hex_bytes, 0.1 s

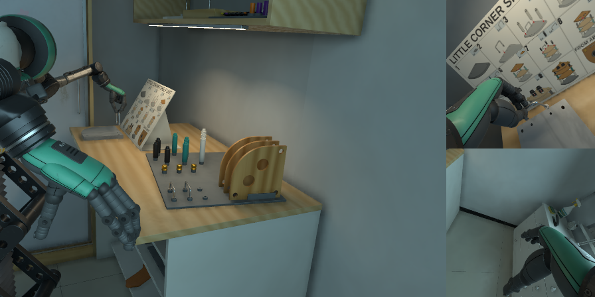R -163 267 445, 0 100 0, 100 0 10, 96, tips 15 -12 123, 21 106 124, 4 106 125, -13 107 122, -28 104 102. L -484 381 1773, 1 100 1, -88 1 -48, 1, tips 15 -39 124, 24 -54 125, 6 -55 125, -10 -42 56, -22 -42 51. Base. Camera 1303, 2 29 96, 100 -8 0

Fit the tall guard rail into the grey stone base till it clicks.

8008008008008008000008008008008008008008008008008008008008008008007F08088517EB7CB7E6FFF800800800800800800800800800800800800800800800800800800
